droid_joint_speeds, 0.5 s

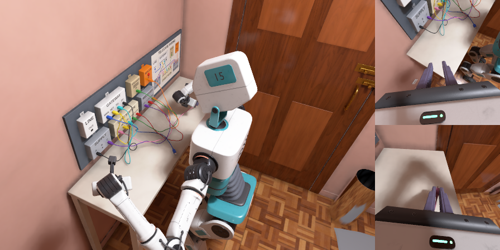R joints 121 52 -138 117 -103 110 158, 360 -469 63, -14 -77 -62, -98 18 0, 12. L joints 137 103 -93 109 -61 104 -30, 330 419 234, 38 -45 -81, -77 -64 0, 31. Torso joints 247. Base. Camera -147 877 1117, 29 -70 -66, -90 -43 6

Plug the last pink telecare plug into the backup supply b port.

[0.41, -0.29, 0.21, 0.43, 0.45, 0.12, 0.04, 1.00, 0.00, -0.01, 0.00, -0.01, 0.00, 0.00, 0.00, 0.76, -0.003, 0.000, 0.000, 0.000]
